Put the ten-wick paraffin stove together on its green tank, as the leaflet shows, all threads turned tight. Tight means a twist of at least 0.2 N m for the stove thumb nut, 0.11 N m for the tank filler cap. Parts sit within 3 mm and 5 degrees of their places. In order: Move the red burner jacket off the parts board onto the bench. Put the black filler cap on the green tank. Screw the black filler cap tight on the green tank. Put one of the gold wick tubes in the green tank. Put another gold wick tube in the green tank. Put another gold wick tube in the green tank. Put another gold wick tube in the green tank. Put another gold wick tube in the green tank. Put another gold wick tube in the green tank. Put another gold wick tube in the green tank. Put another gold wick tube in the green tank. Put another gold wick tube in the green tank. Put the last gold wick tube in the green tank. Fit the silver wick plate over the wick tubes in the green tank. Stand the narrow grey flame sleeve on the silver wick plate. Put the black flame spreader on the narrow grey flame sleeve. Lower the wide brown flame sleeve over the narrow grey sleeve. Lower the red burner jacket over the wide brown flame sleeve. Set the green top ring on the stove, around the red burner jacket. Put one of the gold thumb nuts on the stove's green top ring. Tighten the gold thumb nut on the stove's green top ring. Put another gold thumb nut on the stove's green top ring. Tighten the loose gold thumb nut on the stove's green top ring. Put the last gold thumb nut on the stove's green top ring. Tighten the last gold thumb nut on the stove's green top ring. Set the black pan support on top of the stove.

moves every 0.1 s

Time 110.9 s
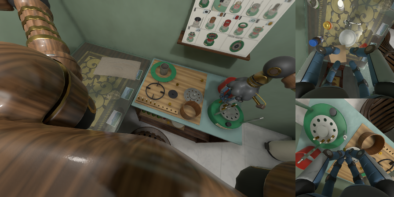C565 R628643314499600500414499551007t500487679i514500679m500513680r487500679e673571220 L327587293500600500576500565050t500535679i535500678m500465678r466500678e397542364

R553501492500488499500e499496475
R553506491500490499500t500509495i489501494m499486492r512499493e499499476
R553511490500492500500e498502480
R551515490500493500500e498503481
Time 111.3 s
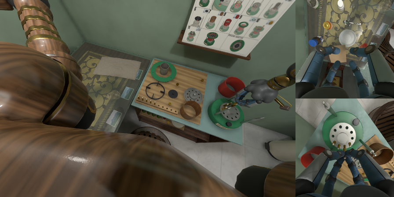C565 R649644312499600499408499538007t500487679i514500679m500513680r487500679e673570209 L327587293500600500576500565050t500535679i535500678m500465678r465500678e397541364

R544519491501495499500
R532525493501497498500
R519526496500498499500
R507526498500499499500
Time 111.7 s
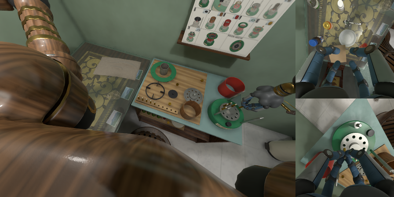C565 R667655308499600500405499531007t500487679i514500679m500513679r487500679e671575205 L327587293500600500576500565050t500535679i535500678m500465678r465500678e397542364

R500519499
R499508499
hold
hold
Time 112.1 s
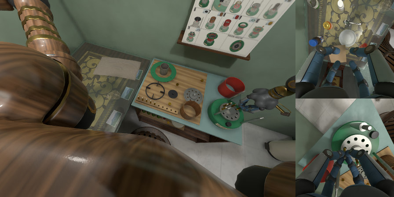C565 R667661308499600500405499531007t500487679i514500679m500513679r487500679e671578205 L327587293500600500576500565050t500535679i535500678m500465678r466500678e397542364

hold
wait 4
R499499500
hold
hold
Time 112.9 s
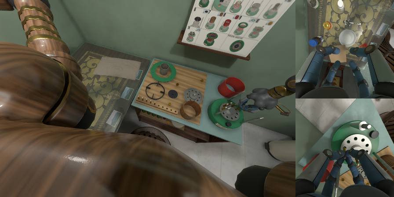C565 R667660308500600500405500531007t500487679i514500679m500513679r487500679e671578205 L327587293500600500576500565050t500535679i535500678m500465678r466500678e397542364

hold
R500505498501500501500
R500510497502500502500
R500512497502500502500
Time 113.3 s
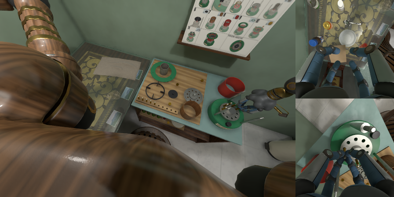C565 R667663308498600501405497531007t500487679i514500679m500513679r487500679e670580204 L327587293500600500576500565050t500535679i535500678m500465678r466500678e397542364

R500511499e499505500
R500511500
R500509499
R499505499
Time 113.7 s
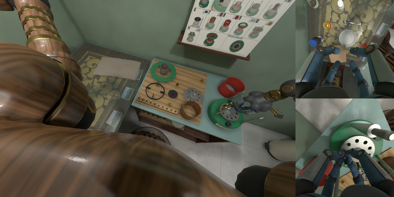C565 R667668308497600502405497531007t500487679i514500679m500513679r487500679e670583203 L327587293500600500576500565050t500535679i535500678m500465678r465500678e397542364

hold
hold
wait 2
Rt500504498i495500497m500493496r506499497
Rt500501500i499500500m500499500r501500500
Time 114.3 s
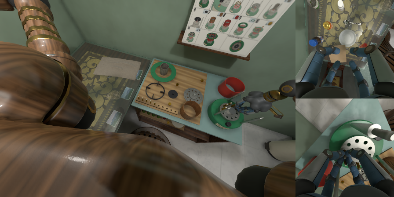C565 R667668308497600502405497531007t500486679i514500679m500513680r487500679e670583203 L327587293500600500576500565050t500535679i535500678m500465678r465500678e397542364

Rt500499500i501500500m500501500r499500500
Rt500498500i501500500m500502500r498500500
Rt500498499i502500499m500502499r498500499
R500500499t500497499i503500499m500503499r497500499
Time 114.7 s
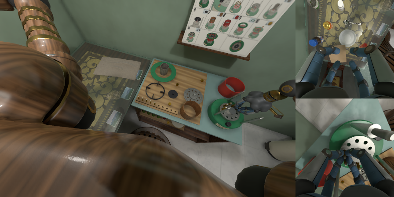C565 R667668308497600502405497531012t500484679i516500679m500515679r484500679e670583203 L327587293500600500576500565050t500535679i535500678m500465678r465500678e397542364

Rt500497500i504500500m500503500r497500500
Ri503500500m500504500
hold
Rm500501500r499500500
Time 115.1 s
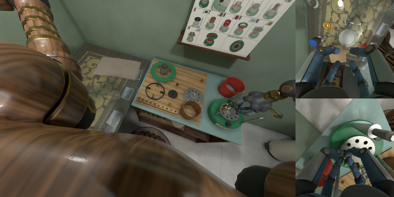C565 R667668308497600502405497531018t500481679i519500678m500519679r482500679e670583203 L327587293500600500576500565050t500535679i535500678m500465678r466500678e397542364

R499492499
R498479499
R490468499500499500500
R475462498500497500500e503480502
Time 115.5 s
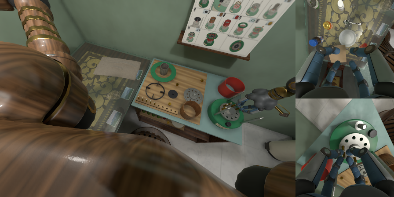C565 R663659308497600502405497530018t500481679i519500678m500519679r481500679e670579203 L327587293500600500576500565050t500535679i535500678m500465678r466500678e397542364

R463463500500497500500e504478505
R457467504500498500500
R453474509499498500500
R451480512
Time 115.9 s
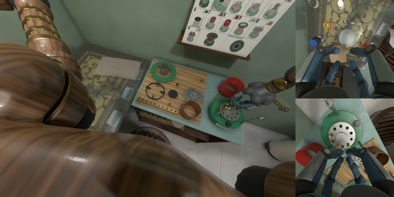C565 R644645311499600502404498526018t500481679i519500678m500519679r481500679e672571207 L327587293500600500576500565050t500535679i535500678m500465678r465500678e397542364

R450485514e504495532
R449488513e503494535
R448491512500498501500
R447495511500497501500
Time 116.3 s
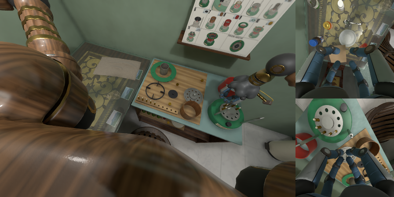C565 R625640316499600502403498525018t500481679i519500678m500519679r481500679e673569222 L327587293500600500576500565050t500535679i535500678m500465678r466500678e397542364

R446501509500496501500
R447507506500495501500e495505543
R448512504500494500500
R449515502500494500500
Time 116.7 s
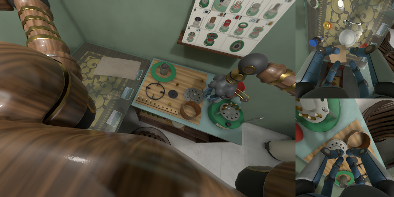C565 R598644320499600501401499517018t500481679i519500678m500519679r481500679e672571241 L327587292500600500576500565050t500535679i535500678m500465678r465500678e397542364

R449517501500493501500
R449517501501493501500
R449518501501493500500e482515547
R449518500500493500500e479515548
